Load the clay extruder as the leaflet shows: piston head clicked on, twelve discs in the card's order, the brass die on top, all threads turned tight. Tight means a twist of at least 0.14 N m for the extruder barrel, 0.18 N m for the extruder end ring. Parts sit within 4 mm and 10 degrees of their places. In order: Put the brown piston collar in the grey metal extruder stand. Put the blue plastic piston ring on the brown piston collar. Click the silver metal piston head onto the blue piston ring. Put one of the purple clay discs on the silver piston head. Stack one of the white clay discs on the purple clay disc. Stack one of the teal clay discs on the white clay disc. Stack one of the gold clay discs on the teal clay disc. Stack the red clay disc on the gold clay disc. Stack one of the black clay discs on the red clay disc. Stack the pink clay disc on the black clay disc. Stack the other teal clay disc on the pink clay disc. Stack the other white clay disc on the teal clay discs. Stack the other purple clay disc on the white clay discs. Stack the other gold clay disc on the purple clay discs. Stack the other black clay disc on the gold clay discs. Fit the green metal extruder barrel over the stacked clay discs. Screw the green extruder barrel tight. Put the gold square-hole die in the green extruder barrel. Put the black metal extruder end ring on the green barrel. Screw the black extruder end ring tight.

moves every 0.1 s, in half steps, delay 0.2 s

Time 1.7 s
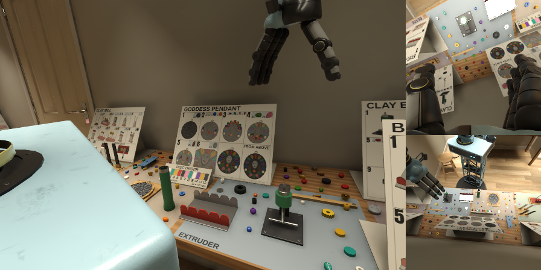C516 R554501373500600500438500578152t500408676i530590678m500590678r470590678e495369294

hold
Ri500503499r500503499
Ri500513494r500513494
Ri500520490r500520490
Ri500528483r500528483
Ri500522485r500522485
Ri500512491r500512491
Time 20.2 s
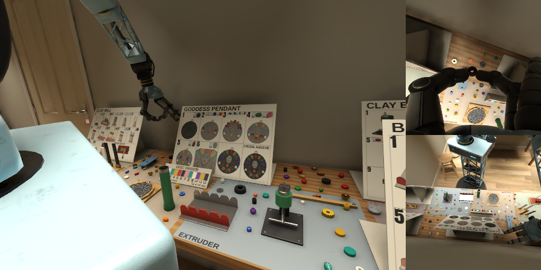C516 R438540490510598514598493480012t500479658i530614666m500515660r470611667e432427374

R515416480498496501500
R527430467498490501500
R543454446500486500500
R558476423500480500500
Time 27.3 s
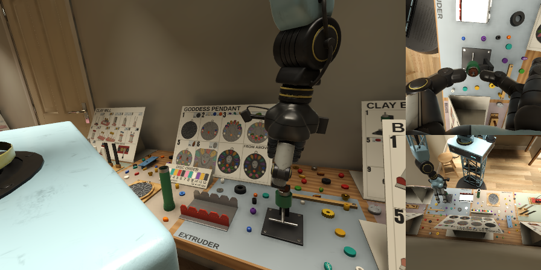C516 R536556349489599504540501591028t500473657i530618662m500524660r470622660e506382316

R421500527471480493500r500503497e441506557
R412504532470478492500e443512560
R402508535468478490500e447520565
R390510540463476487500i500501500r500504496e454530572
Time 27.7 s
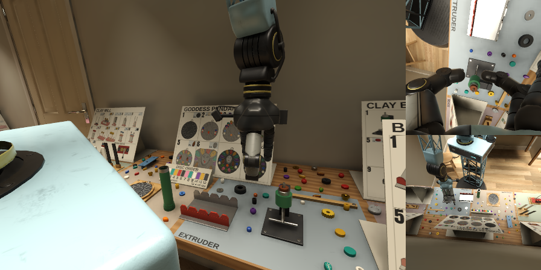C516 R523556353493599487530515594030t500472657i530623658m500525660r470621660e497382324

R381514539460476484500e461544582
R383518540462476482500e471556587
R393522537467480483500r500503497e476564587
R411524530473484486500e466562581
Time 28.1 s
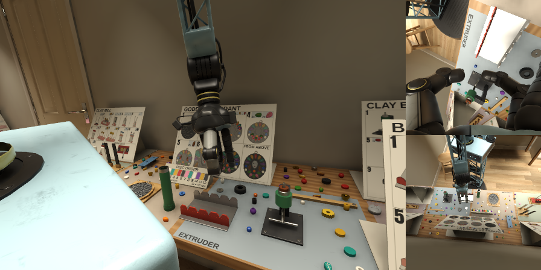C516 R501557360506592462516536592030t500472657i530625656m500525660r470622659e487388338

R430524522480488488500r500503497e455554568
R452524514485492492500e464544551
R472522507e478532534
R490514503r500503497e491516518
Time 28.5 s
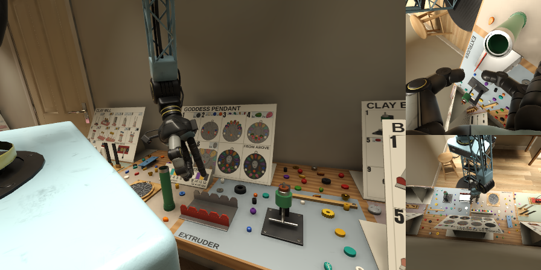C516 R482562366522582446510553584030t500472657i530625657m500525660r470621660e480400355

R497504500500500500500e498504504
hold
Rr500503497
R502500499
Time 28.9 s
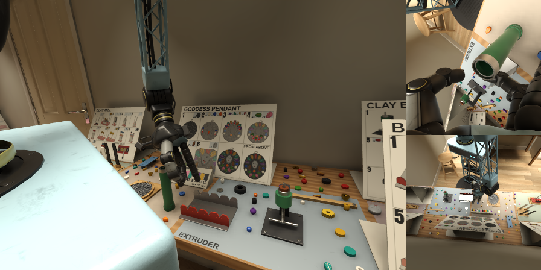C516 R479565367524579444510555583030t500472657i530625657m500525660r470620661e477404359

R500506497r500503497
R502510496r500503497
R503510497r500503497
R502510499r500503497
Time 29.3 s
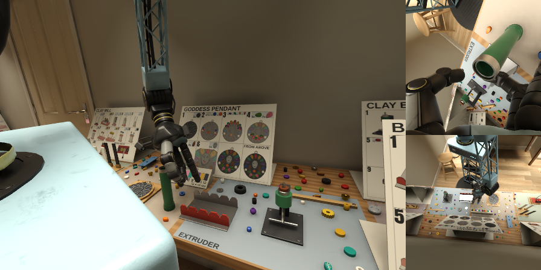C516 R479565367524579444510555583030t500472657i530625657m500525660r470619662e477405360

R500512500
R500512500
R500512500
R500512500
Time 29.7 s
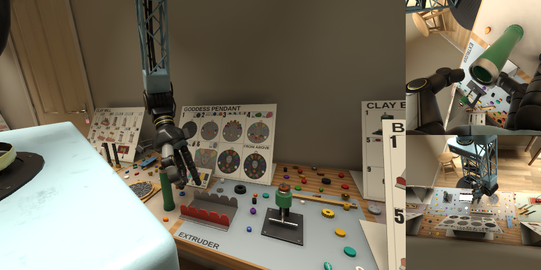C516 R479567366524579444510555583030t500472657i530625657m500525660r470616664e477406361

R500512500
R500508500
R502504499
R502504499
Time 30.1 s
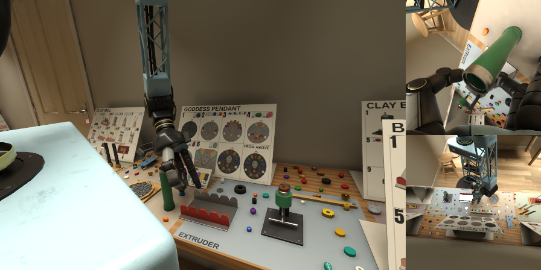C516 R479570366524579444510555583030t500472657i530625657m500525660r470616665e477408363

Ri500501499
R500504500i500502498
R500500500
Ri500501499
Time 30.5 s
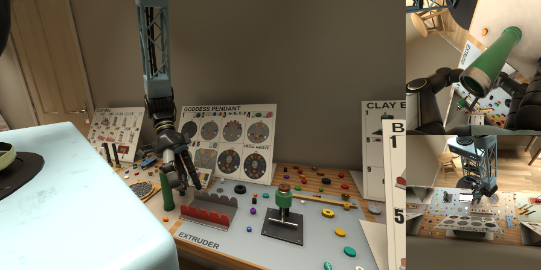C516 R479571366524579444510555583030t500472657i530625657m500525660r470616665e477409363

Ri500499500
hold
Ri500499501
Ri500498502
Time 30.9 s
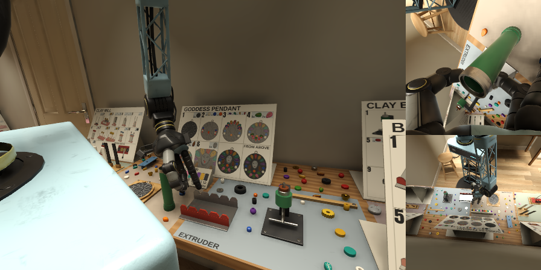C516 R479571366524579444510555583030t500472657i530626656m500525660r470616665e477409363

hold
R499502498i500499501
R502504499i500499501
R507504499
R516504500
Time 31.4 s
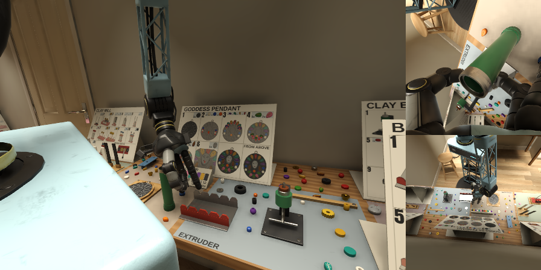C516 R479571366524580444510555583030t500472657i530625657m500525660r470616665e477409363

R523502499
R526502500
R526502500
R526502500
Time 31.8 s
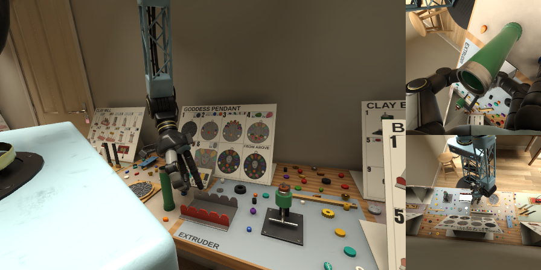C516 R481571366524580445510554583030t500472657i530625657m500525660r470616665e478408362

R526502500
R520502499
R511502501
R504500499
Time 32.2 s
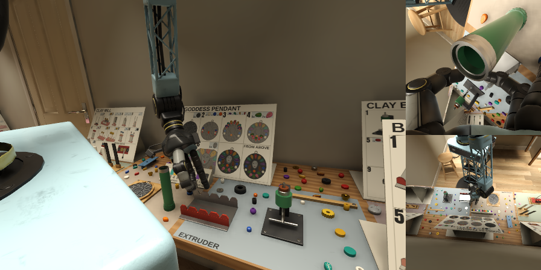C516 R487571367524580445510554583030t500472657i530625657m500525660r470616665e481408362

R502496499
R502488499
R500478500i500499501
R500470500
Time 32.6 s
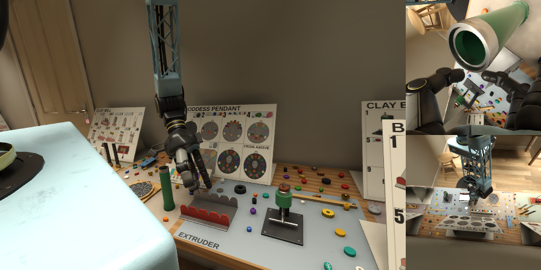C516 R488571367524580445510555583030t500472657i530625657m500525660r470616665e481408361

R500470500i500501500
R500476500
R500486500
hold
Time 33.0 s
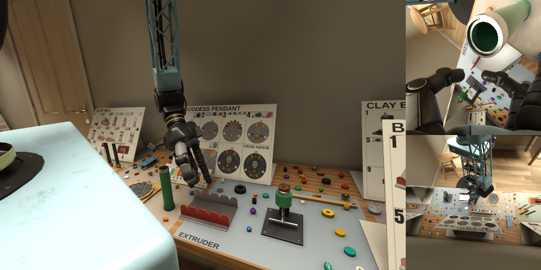C516 R488565367524579444510555583030t500472657i530625657m500525660r470616665e481404358

hold
R500500500
R504488502500504500500
R511476507504510502500
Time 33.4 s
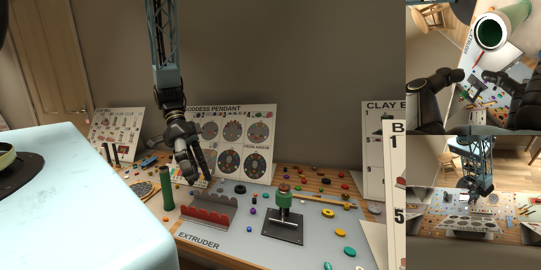C516 R488564367524579444510555583030t500472657i530624658m500525660r470616665e481404358

R523472515510520502500
R532478523514532504500
R538488531518542506500
R539496535522550505500
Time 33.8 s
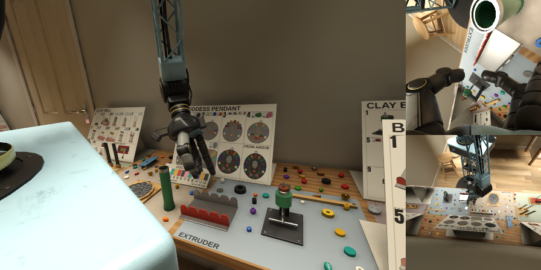C516 R491560369518582446518552584030t500472657i530624658m500525660r470616665e483400354

R533504537525556502500
R524510535528558500500
R514518533529558497500
R506520532526558494500
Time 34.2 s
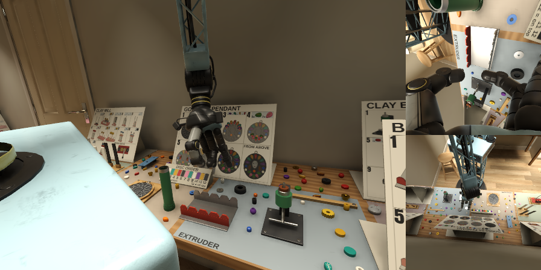C516 R497560377498590457547539579030t500472657i530624658m500525660r470616665e493398348

R494524531526560491500
R484528531527560488500
R473532527524560485500
R468536527522558482500
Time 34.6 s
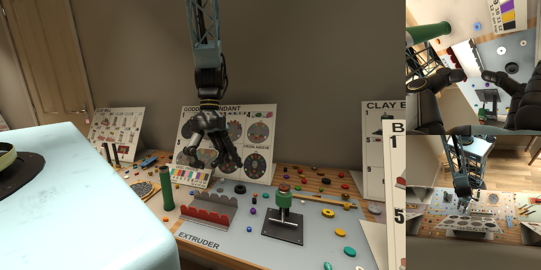C516 R498564384489597477579523557030t500472657i530624658m500525660r470616665e496396344

R458542525519556482500e439506533
R454544523516552482500e433514538
R457548517512544483500e423522545
R462548514508534485500e419528549
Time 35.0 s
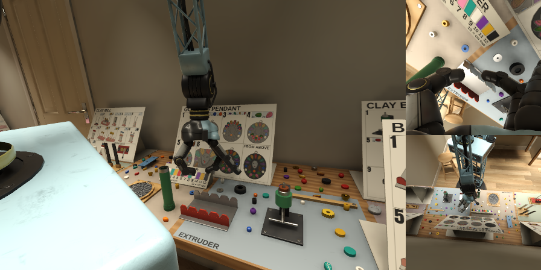C516 R491572390495600494597506522030t500472657i530624658m500525660r470616665e487396348

R471542509505522491500
R485534504503512495500
R496520501
hold
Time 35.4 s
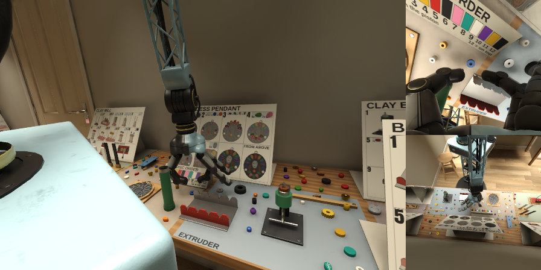C516 R484582393503600499600497499030t500472657i530624658m500525660r470616665e472403359

R499500498502500499500
hold
hold
hold
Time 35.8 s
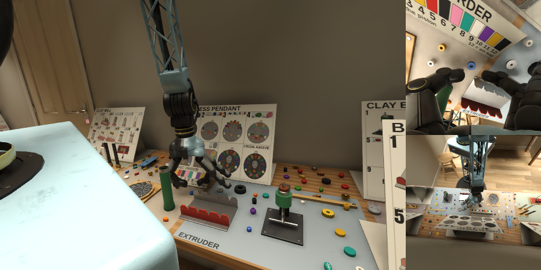C516 R484583393504600500600496498030t500472657i530624658m500525660r470616665e471403360

R499504498
R499508498
R497512497
R499512498
R499512498
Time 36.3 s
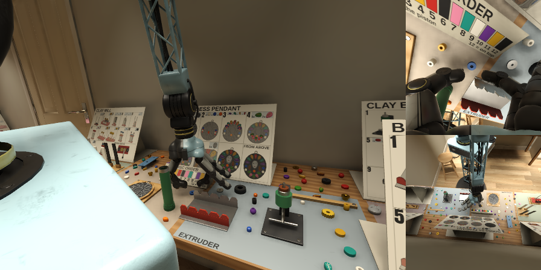C516 R484584392504600500600496498030t500472657i530624658m500525660r470616665e471404360

R500510500
R500510500
R500512500
R500512500
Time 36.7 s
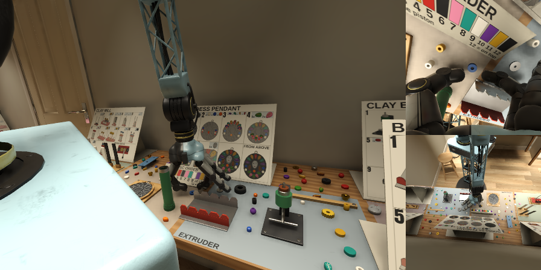C516 R483587392504600500600496498030t500472657i530624658m500525660r470616665e471406362

R500512500
R502510499
R502508499
R500504500
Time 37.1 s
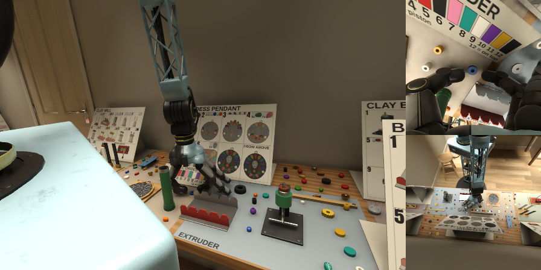C516 R483589392504600500600496498030t500472657i530624658m500525660r470616665e471408363

R499504498
hold
R500504500
Rt500500501
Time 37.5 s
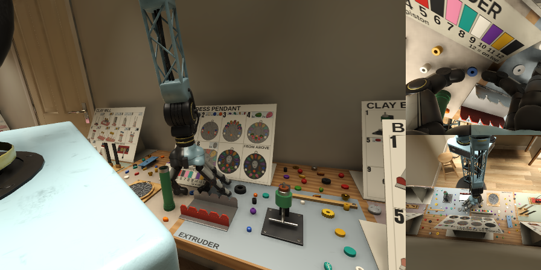C516 R483591392504600500600496498030t500472657i530624658m500525660r470616665e472409364

R500500500
Rt500500501
Rt500500501
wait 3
Rr500509492
Rt500503500m500496500
Rt500505500m500495500
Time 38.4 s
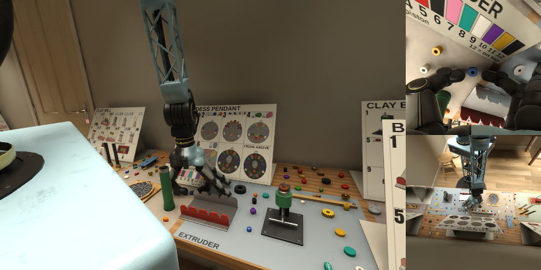C516 R483591392503600500600497498030t500472658i530624658m500525660r470616665e472409364

Rm500495500
Rm500495500
Rt500503500m500495500
Rm500495500
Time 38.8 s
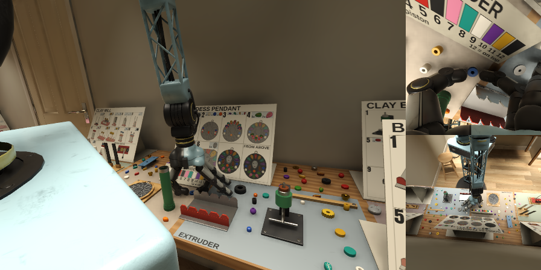C516 R483591392504600500600497498021t500476658i530624658m500521660r470620661e472409364

Rt500503500m500495500
Rt500504500m500495500
Rt500499500m500499499
Rt500500499i500498501m500497498r500502498
Ri500496503r500499500
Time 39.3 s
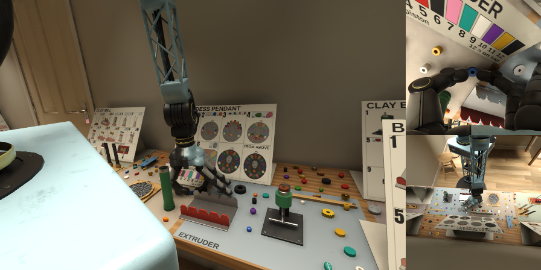C516 R483591392504600500600496498013t500479658i530624658m500516661r470620661e472409364

Rt500502499i500496503m500496498r500499501
Ri500499501m500497499r500499500
Rr500501499
R502492499i500502498
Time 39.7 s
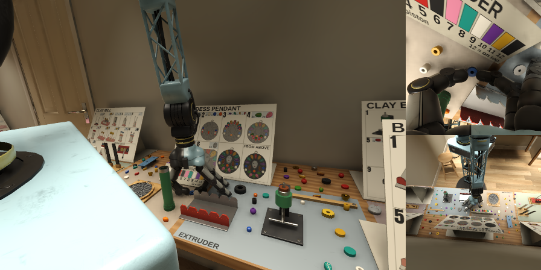C516 R483591392504600500600496498013t500478657i530615665m500515660r470616664e472409364

R502478499
R510458500500496500500
R520440499500492500500i500497502
R540426495500486500500i500495504m500497499
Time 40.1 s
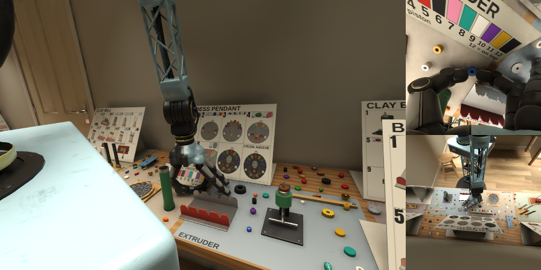C516 R484586392504600500600496499013t500478657i530616664m500515660r470613666e472406361

R559418490500478500500
R578418484498470501500
R590426477498464501500i500500499
R593438472498462501500
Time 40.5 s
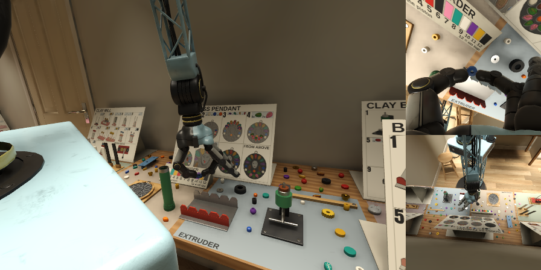C516 R493572391504600501599496512013t500478657i530612667m500515660r470613666e476396352

R590448464500460500500i500500499
R585456458500460500500i500499501e551472437
R578462450499460498500e541476440
R575468443497460500500e532478445
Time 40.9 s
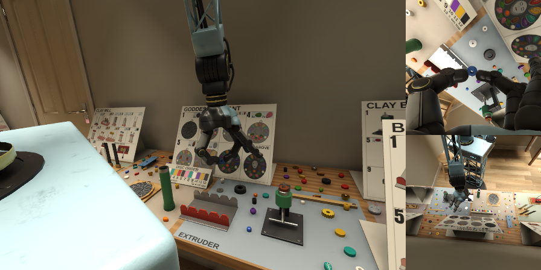C516 R514559384503600502590496543013t500478658i530612667m500515660r470613666e493386333

R571472436498460501500e528480446
R566478429500460500500e520480449
R560482425500460500500e517482452
R553486420499460498500e522484451
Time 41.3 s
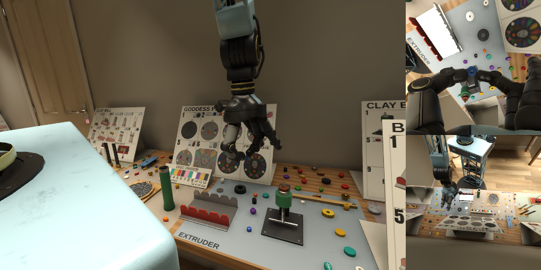C516 R527553373502600502577497564013t500478658i530611668m500515660r470613666e498382324

R549492418499462498500e523486452
R537500422497468500500e524492460
R527506436498474501500e523498465
R517512455500482500500e523502478
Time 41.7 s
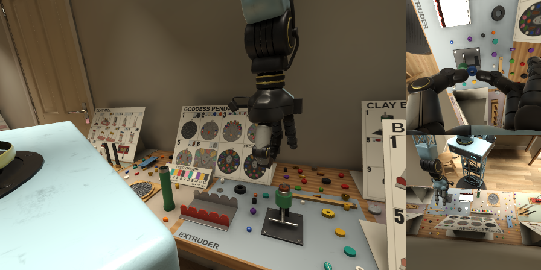C516 R538551356502600503556496583013t500478658i530611668m500515660r470613666e502379313

R511516470500490500500
hold
R500504497
R500500500499500498500
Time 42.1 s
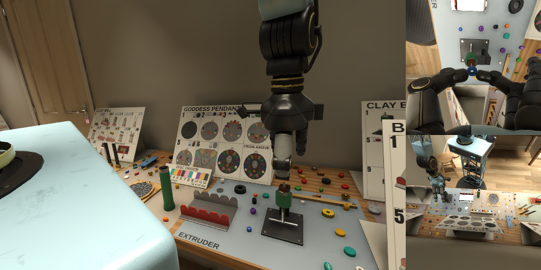C516 R542553347501600503545496589013t500478658i530611668m500515660r470613666e508379308

hold
R500500500
hold
R502504499
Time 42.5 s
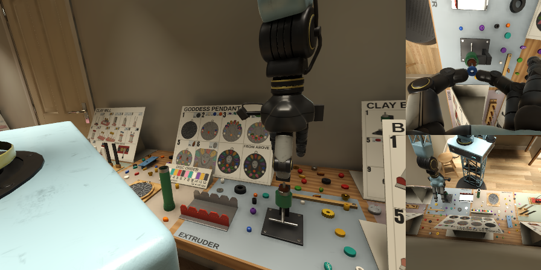C516 R542553347502600503545497589013t500478658i530611668m500515660r470613666e507379308

R502510499
R504512499
R504510499
R504510499
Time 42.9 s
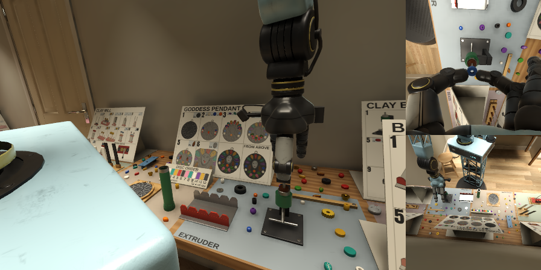C516 R542555347502600503545497589013t500478658i530611668m500515660r470613666e508380309

R502512499
R500512500
R500512500
R500512500
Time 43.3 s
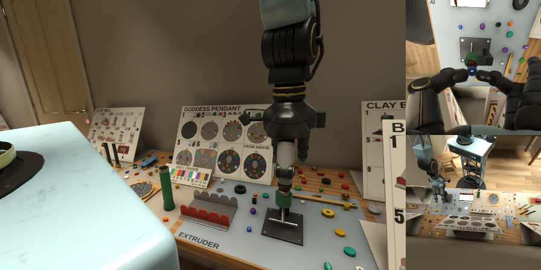C516 R542557347502600503545497589013t500478658i530611668m500515660r470613666e510382311

R500512500
R500510500
R500510500
R500512500
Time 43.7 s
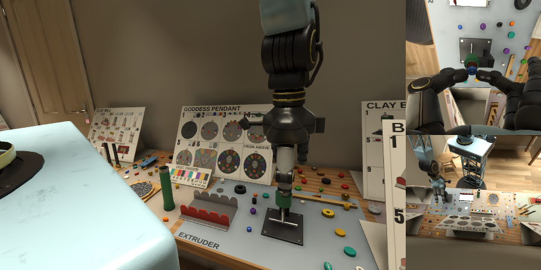C516 R542560347502600503545497589013t500478657i530611668m500514660r470613666e512383312

R500512500
hold
hold
hold
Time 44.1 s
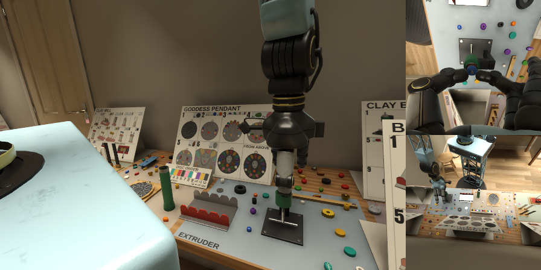C516 R542562347502600503545497589012t500479657i530611668m500514660r470613666e513384314

R500500500m500498500r500502498
R500498500t500501500m500499500r500501500
Rt500499500m500501500
R502498499r500502499
R504486502500498500500t500498500m500502500r500501500
R511470504500494500500t500496500i500506496m500507500r500505496
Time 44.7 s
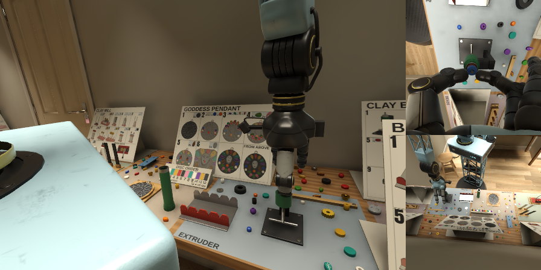C516 R542561347502600503545497589012t500479657i530611668m500514660r470613667e513384313

R533462514500484500500t500494500i500510493m500509500r500507494
R556466526500472500500t500496500i500511492r500509493
R584482545499458498500t500499500i500508493r500507494
R600496558499448496500
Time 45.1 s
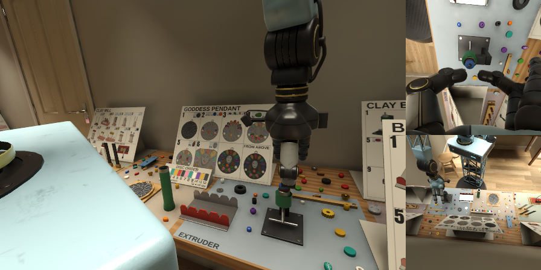C516 R547555349502600503538496592024t500474658i530618663m500521660r470618662e513382308

R607512570501442494500i500504496
R605522576502440496500i500503497
R599532584502438496500r500501499
R591536591502438496500
